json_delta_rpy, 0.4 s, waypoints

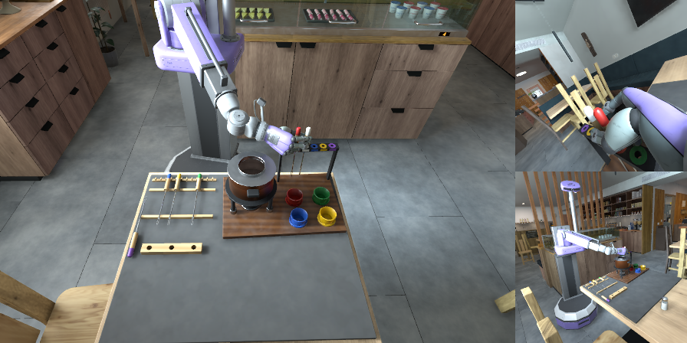R 464 552 233, -51 79 -32, 82 57 10, 10, tips 16 35 122, 23 60 122, 6 59 124, -8 29 71, -16 29 62. Base. Camera 1221 511 841, -68 -11 -72, -18 98 3

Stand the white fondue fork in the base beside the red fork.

{"arm": {"position": {"x": -0.2, "y": 0.4, "z": -0.2}, "grip": 0.15, "thumb": {"thumb_x": -0.5, "thumb_y": -1.5, "thumb_z": 0.1}, "index": {"index_x": -0.1, "index_y": 1.6, "index_z": 1.0}, "middle": {"middle_x": 0.0, "middle_y": 2.2, "middle_z": 0.2}, "ring": {"ring_x": 0.6, "ring_y": 0.0, "ring_z": 0.0}, "little": {"little_x": 0.3, "little_y": 0.1, "little_z": 0.0}}}
